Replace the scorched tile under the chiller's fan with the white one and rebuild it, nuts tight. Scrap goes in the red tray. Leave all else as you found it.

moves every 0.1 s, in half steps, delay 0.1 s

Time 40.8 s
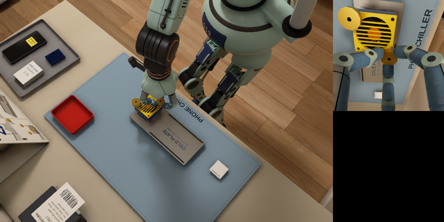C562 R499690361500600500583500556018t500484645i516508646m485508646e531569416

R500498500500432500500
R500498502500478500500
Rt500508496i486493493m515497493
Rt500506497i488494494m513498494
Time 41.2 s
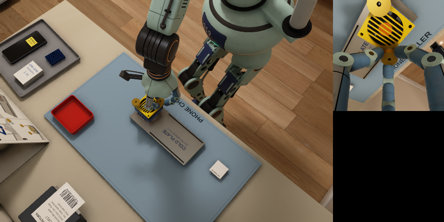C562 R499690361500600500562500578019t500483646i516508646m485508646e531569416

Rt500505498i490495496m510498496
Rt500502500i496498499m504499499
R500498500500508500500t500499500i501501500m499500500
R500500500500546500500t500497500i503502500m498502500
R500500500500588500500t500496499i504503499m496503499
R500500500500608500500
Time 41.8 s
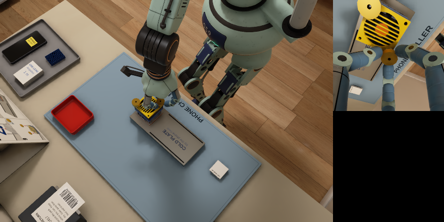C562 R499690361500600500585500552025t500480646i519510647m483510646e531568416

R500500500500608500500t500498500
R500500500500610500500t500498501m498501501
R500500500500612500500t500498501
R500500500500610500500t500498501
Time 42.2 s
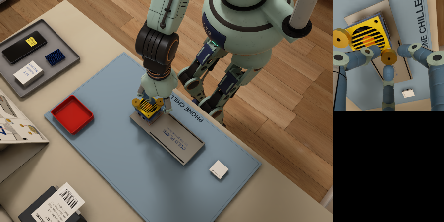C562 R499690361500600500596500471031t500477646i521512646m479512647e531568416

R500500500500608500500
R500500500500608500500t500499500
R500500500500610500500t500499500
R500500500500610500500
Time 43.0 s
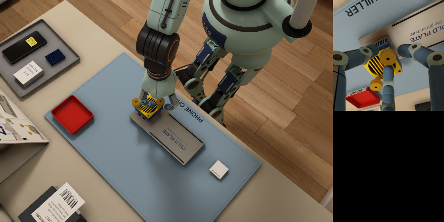C562 R499690361500600500462500408032t500476647i521512646m479512647e531568416

R500500500498610500500
R500500500500610500500
R500500500500610500500
R500500500500608500500
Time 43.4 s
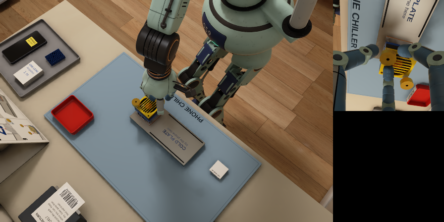C562 R499690361500600500405500468032t500476647i521512646m479512647e531568416

R500500500500608500500
R500500500500610500500
R500500500500608500500
R500500500500610500500
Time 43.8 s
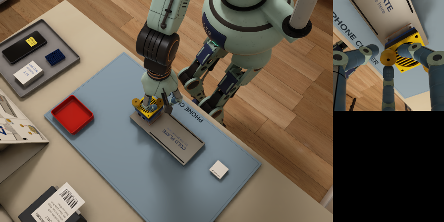C562 R499690361500600500413500549032t500476647i521512646m479512647e531568416

R500500500500610500500
R500500500500610500500
R500500500500610500500
R500500500500610500500
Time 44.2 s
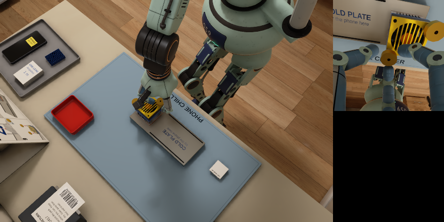C562 R499690361500600500477500597032t500476647i521512646m479512647e531569416

R500500500500604500500
R500500500500562500500
R502500500500520502500
hold
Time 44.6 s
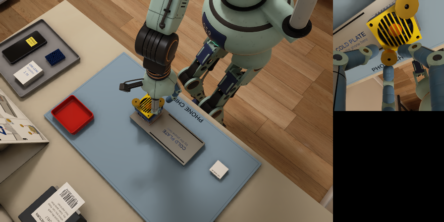C562 R499690361500600500526500597032t500476647i521512646m479512647e531568416

R500500500500500500500
Rt500505500i497498501m505497500
hold
Rt500505500i496498500m505497500
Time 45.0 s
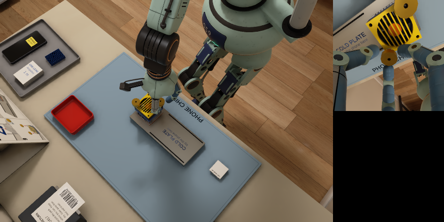C562 R499690361500600500526500596026t500479647i519511647m482510647e531568416

R500500500500498500500t500505500i495497500m505497500
R500500500500490500500t500505500i495497500m503498500
R500500500500452500500t500503500i499500500m501500499
R500500500500412500500t500505497i493496496m508496495
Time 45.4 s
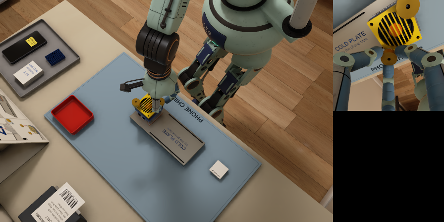C562 R499690361500600500511500599021t500482647i517509648m484509648e531568416

R500500500500394500500t500509495i487493493m515492492
R500500500500390500500t500513493i483490490m520490489
R500500500500390500500t500512494
R500500500500388500500i485491491m519491490
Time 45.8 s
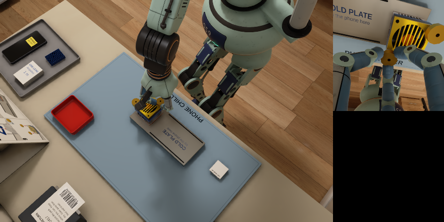C562 R499690361500600500435500576018t500484646i515508646m484508647e531568416

R500498500500388500500m518491490
R500498500500390500500
R500500500500392500500
R498500500500390500500
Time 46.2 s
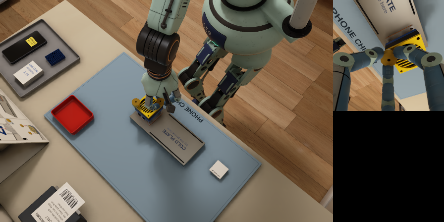C562 R499690361500600500400500502018t500484646i515508646m484508647e531568416

R498498500500390500500
R498498500500390500500
R498500500500390500500i485493492m519491490
R498500500500390500500
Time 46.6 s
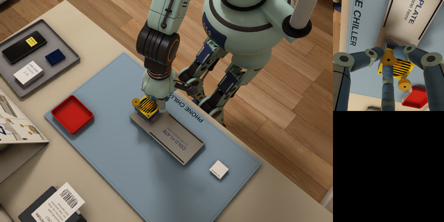C562 R499690362500600500432500426018t500483646i515508646m485508646e531568416

R498498498500392500500
R498498498500390500500
R500498498500388500500
R500498498500390500500
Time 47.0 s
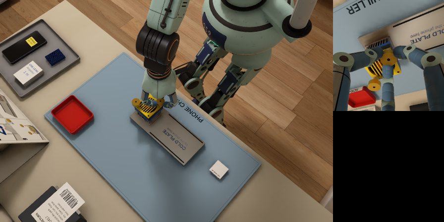C562 R499690362500600500510500400018t500483646i515508646m485508646e531568416

R500498498500392500500
R500498498500390500500
R500498498500390500500
R500498498500390500500
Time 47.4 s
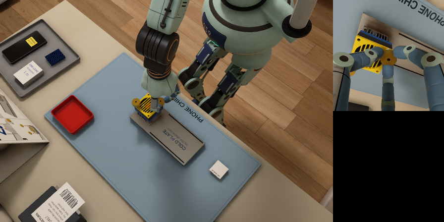C562 R499690362500600500580500441018t500483646i515508646m485508646e531568416

R500498498500390500500
R500498498500390500500
R500498498500390500500
R502498498500390500500i484494492
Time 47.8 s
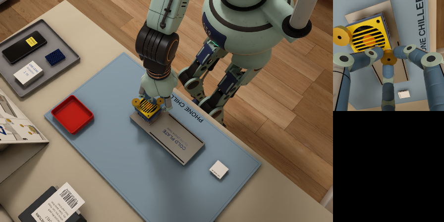C562 R499690362500600500598500520018t500483646i516508646m485508646e531568416

R502498498500390500500
R500498500500398500500
R502498500500436500500
R502498500500478500500
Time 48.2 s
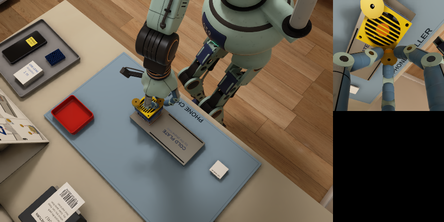C562 R499690361500600500563500578018t500483646i516508646m485508647e531568416

hold
hold
hold
hold
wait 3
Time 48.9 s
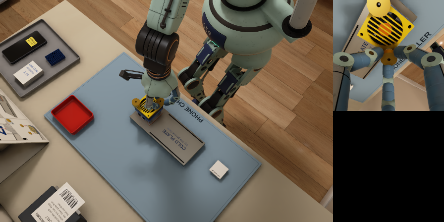C562 R499690361500600500562500579018t500483646i515508646m485508647e531568416

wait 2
Rt500510495i486495493m514493492
R500500500500510500500t500504499i495498498m506497498
R500500500500550500500t500499500i501500500m499500500
R502498500500594500500t500497500i502502500m498501500
R502500500500612500500t500495500i503503500m496502500
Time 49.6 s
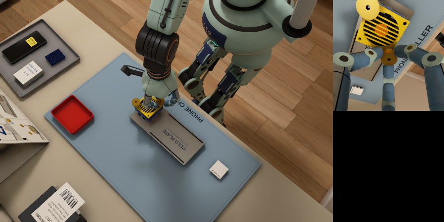C562 R499690361500600500586500551022t500481647i518508647m484509647e531568416

R500500500500616500500t500494500i504504500m494503500
R500500500500616500500
R500500500500616500500i502502500m497502500
R500500500500616500500
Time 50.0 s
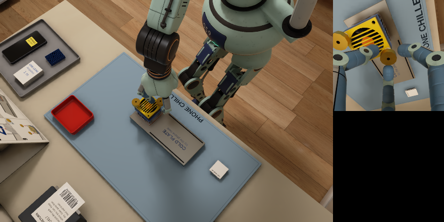C562 R499690361500600500594500465033t500476647i521512647m478512647e531568416

R500500500500616500500
R500500500500618500500m501500500
R500500500500618500500
R500500500500616500500
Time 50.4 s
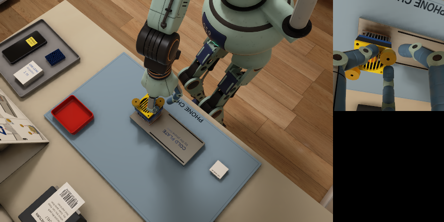C562 R499690361500600500532500405033t500475647i521512647m479512647e531568416

R500500500500616500500
R500500500500616500500
R498500500498616500500
R498500500498616500500
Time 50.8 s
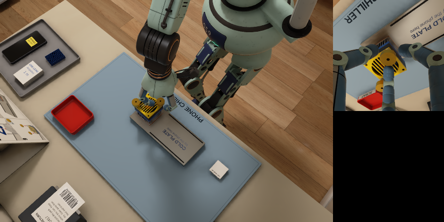C562 R499690361500600500446500416033t500475647i521512647m479512647e531568416

R500500500500616500500
R500500500500616500500
R500500500500616500500
R500500500500616500500
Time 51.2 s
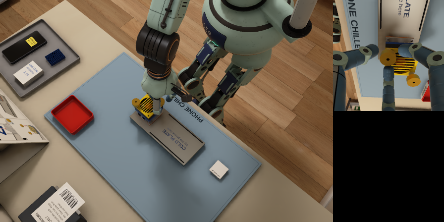C562 R499690361500600500401500488033t500475647i521512647m479512647e531568416

R500500500500616500500
R500500500500616500500
R500500500500616500500
R502500500500616500500
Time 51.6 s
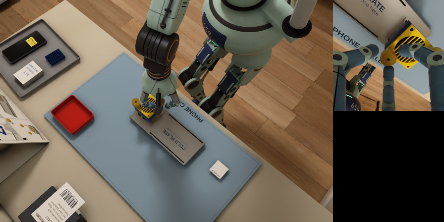C562 R499690361500600500428500570033t500475647i521512647m479512647e531568416

R502500500500616500500
R500500500500614500500
R500500500500608500500
R500500500500568500500
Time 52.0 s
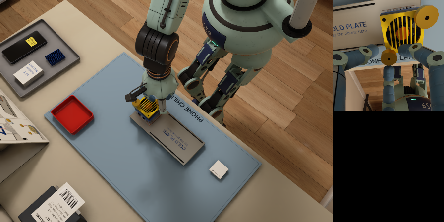C562 R499690361501600500507500600033t500475647i521512647m479512647e531568416

hold
R500500500500502502500
hold
R500500500500500500500
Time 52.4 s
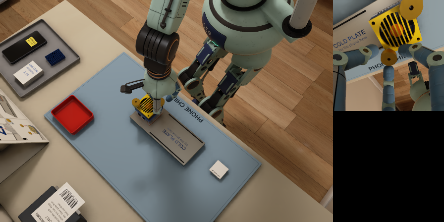C562 R499690361500600500517500599033t500475647i521512647m479512647e531568416

Rt500505500i495497500m505497500
hold
Rt500505500m505497500
R500500500500498500500t500505500i495497500m505497500
R500500500500490500500t500505500i499499500m505497500
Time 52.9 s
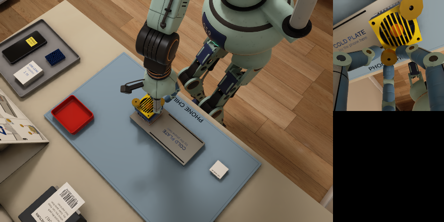C562 R499690361500600500517500599023t500481647i517510647m484510647e531568416

R500500500500450500500t500503500m501499499
R500500500500406500500t500504498i493496496m508496496
R500500500500386500500t500509495i486492493m514492492
R500500500500384500500t500513493i482490490m519490489
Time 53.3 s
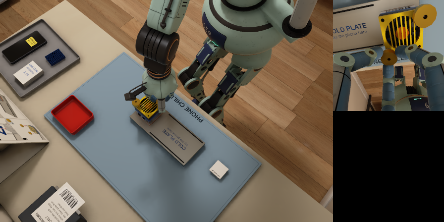C562 R499690361500600500469500595020t500483647i516509647m484509647e531568416

R500500500500384500500i484491491
R500500500500382500500
R500500500500382500500
R500500500500384500500
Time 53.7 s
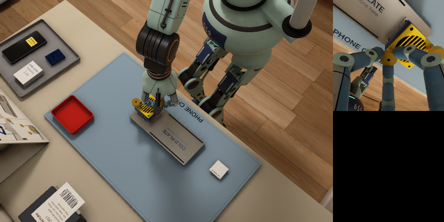C562 R499690361500600500406500535018t500483646i515508646m484508647e531568416

R500498500500386500500
R498500500500382500500
R498500500500382500500
R498498500500384500500
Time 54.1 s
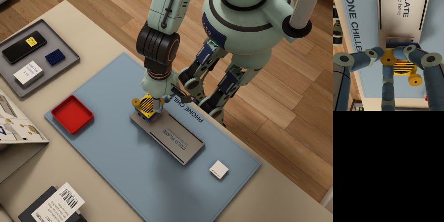C562 R499690361500600500414500450018t500483646i515508646m484508647e531568416

R498498500500384500500
R498498500500384500500
R498498498500386500500
R498498498500384500500i484493492m519492490
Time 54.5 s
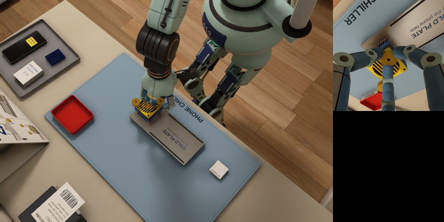C562 R499690362500600500484500401018t500483646i515508646m485508647e531568416

R500498498500382500500
R500498498500386500500
R500498498500382500500
R500498498500382500500
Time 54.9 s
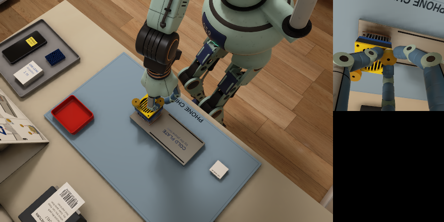C562 R499690362500600500566500425018t500483646i515508646m485508647e531568416

R500498498500384500500
R500500498500384500500
R500500498500384500500
R500498498500384500500
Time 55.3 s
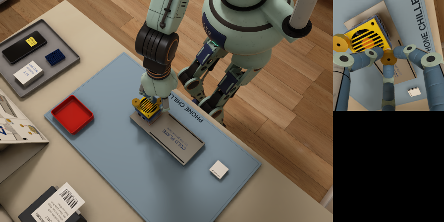C562 R499690362500600500600500504018t500483646i515508646m485509647e531568416

R502498498500384500500i483494492m518490490
R502500498498392500500
R502500500498434500500
R502498500500476500500
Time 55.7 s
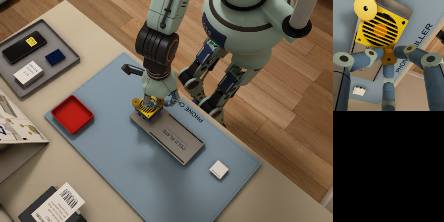C562 R499690361500600500565500576018t500483646i515508647m485509647e531568416

hold
hold
Rt500509496i487495494m514493493
R502500500500510500500t500503499i495498498m505498498
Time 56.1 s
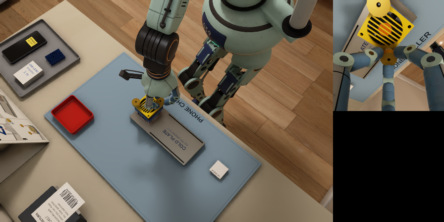C562 R499690361500600500562500579018t500483646i515508647m485508647e531568416

R502500500500552500500t500499500i501501500m499500500
R502500500500596500500t500497500i503502500m497501500
R500500500500612500500t500495500i504503500m495502500
R500500500500616500500t500493500i504504500m494503500
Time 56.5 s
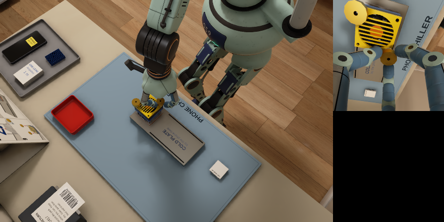C562 R499690361500600500595500530025t500480646i518510647m482510647e531568416

R500500500500616500500t500496500
R500500500500616500500m498502500
R500500500500618500500
R500500500500616500500
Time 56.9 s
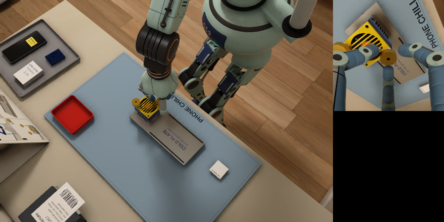C562 R499690361500600500583500445034t500476646i522513647m478513647e531568416

R500500500500616500500
R500500500500616500500
R500500500500618500500
R500500500500618500500
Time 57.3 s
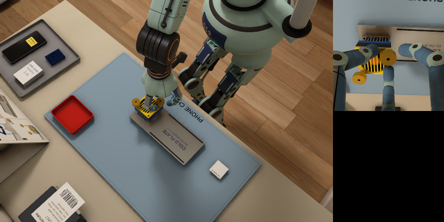C562 R499690361500600500509500400034t500476646i522513647m479513647e531568416

R500500500500616500500
R500500500498618500500
R500500500498614500500
R500500500500616500500
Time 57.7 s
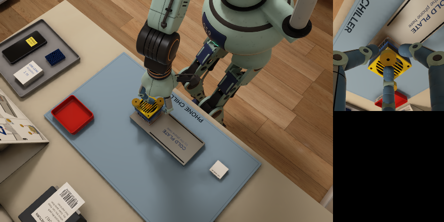C562 R499690362500600500428500430034t500476646i522513647m479513647e531568417

R498500500500616500500
R500500500500616500500
R500500500500616500500
R500500500500616500500
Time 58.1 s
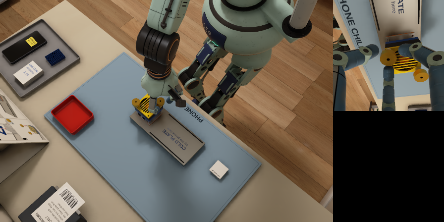C562 R499690361500600500401500512034t500476646i522513647m479513647e531568416

R500500500500618500500
R500500500500618500500
R500500500500614500500
R500500500500618500500
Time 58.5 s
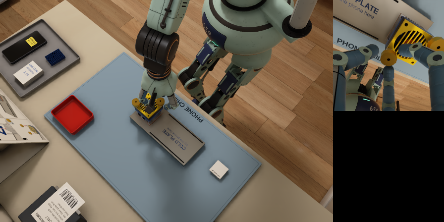C562 R499690361500600500447500585034t500476646i522513647m479513647e531568416

R500500500500616500500
R500500500500608502500
R500500500500566502500
R502500500500524500500
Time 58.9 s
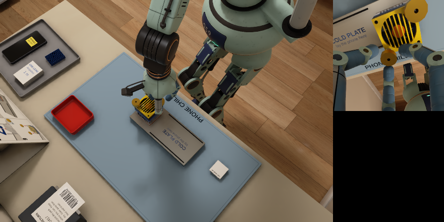C562 R499690361500600500517500599034t500476646i522513647m479513647e531568416

hold
R500500500500500500500
Rt500505500i495497499m505497499
hold
Rt500505500m505497499
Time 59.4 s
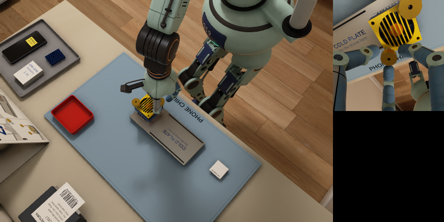C562 R499690361500600500519500598027t500479646i519511646m482511647e531568416

R500500500500498500500t500505500i496498500m504497500
R500500500500490500500t500505500i496498500m504498500
R500500500500450500500t500499500i501500500m501499500
R500500500500408500500t500504498i494496497m506497497
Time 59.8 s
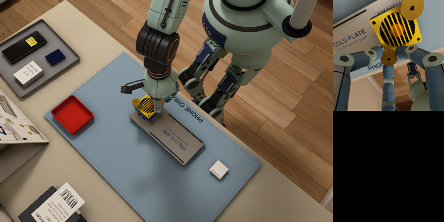C562 R499690361500600500501500600021t500482647i517510647m484509647e531568416

R500500500500390500500t500509495i489493493m512494493
R500500500500386500500t500514493i484491491m517492490
R500500500500384500500
R498498500500388500500i486491493m516494492
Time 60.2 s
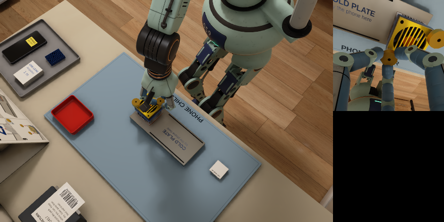C562 R499690361500600500426500567018t500484646i515510645m484507646e531568416

R498498500500384500500t500511495
R498498500500386500500i487490493m517495492
R498498500500384500500
R498500498500386500500
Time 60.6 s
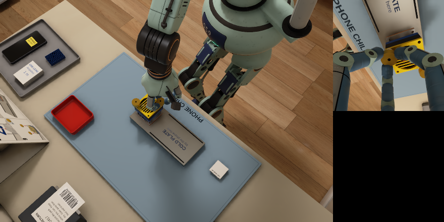C562 R499690362500600500401500485018t500483646i515509646m484507646e531568416

R498500498500386500500
R498498498500386500500
R498498498500386500500
R500498498500386500500m517496491
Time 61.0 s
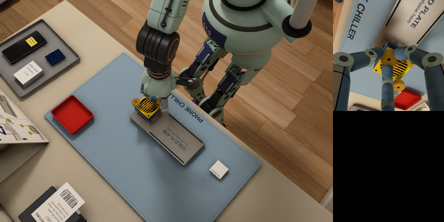C562 R499690362500600500447500415018t500483646i515509646m485507646e531568417

R500498498500384500500
R500498498500384500500
R500498498500382500500
R500498498500384500500
